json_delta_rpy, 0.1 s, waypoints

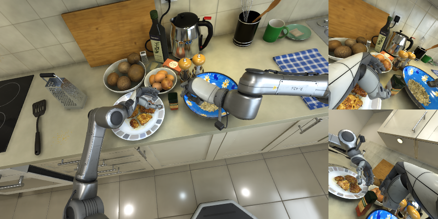R 629 138 165, 45 44 -78, 54 56 62, 0, tips 23 48 87, 19 52 135, 7 47 80, -11 43 72. L 675 248 106, 6 -81 -58, -99 -11 5, 59, tips 12 -13 134, 25 -88 135, 6 -89 135, -11 -89 131. Camera 251 191 708, 52 5 -86, -12 -98 -13

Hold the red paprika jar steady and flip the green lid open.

{"right": {"position": {"x": 0.3, "y": 3.2, "z": -1.5}, "rotation": {"roll": -0.3, "pitch": -0.7, "yaw": 0.7}, "grip": 0.01, "thumb": {"thumb_x": 0.2, "thumb_y": -0.1, "thumb_z": 0.0}, "index": {"index_x": 0.0, "index_y": -0.3, "index_z": 0.0}, "middle": {"middle_x": -0.4, "middle_y": -0.3, "middle_z": -0.4}, "ring": {"ring_x": 0.0, "ring_y": 0.0, "ring_z": -0.1}}, "left": {"position": {"x": 3.3, "y": -2.9, "z": -1.1}, "rotation": {"roll": 0.0, "pitch": -0.2, "yaw": -0.3}, "thumb": {"thumb_x": 0.1, "thumb_y": 0.1, "thumb_z": 0.0}, "index": {"index_x": 0.0, "index_y": 0.6, "index_z": 0.0}, "middle": {"middle_x": 0.1, "middle_y": 0.1, "middle_z": -0.1}, "ring": {"ring_x": -0.1, "ring_y": 0.6, "ring_z": 0.0}}}
